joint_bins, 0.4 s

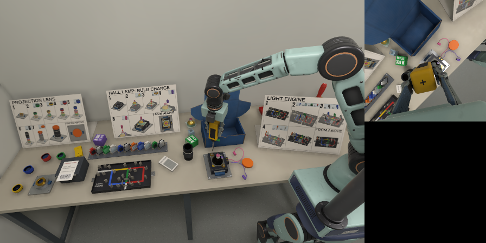R joints -54 30 8 91 -17 61 103, 339 431 229, 16 -9 -98, -56 -83 -1, 41. Torso joints 440. Base. Camera -296 610 896, 73 -3 -68, -10 -99 -5

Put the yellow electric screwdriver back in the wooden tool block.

146 108 124 124 137 148 110 61 128 128 128 128
